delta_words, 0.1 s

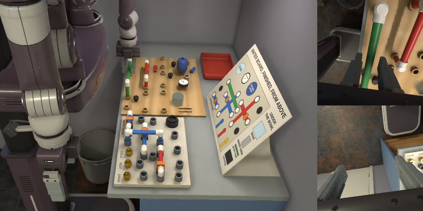R -194 581 448, 0 100 0, -2 0 100, 94. L -100 730 1130, -1 100 -1, 100 1 1, 32. Base. Camera 828, 2 63 77, 100 -4 0

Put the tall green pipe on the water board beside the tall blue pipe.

R right 0 L down 4 tipaway 0 B500500500
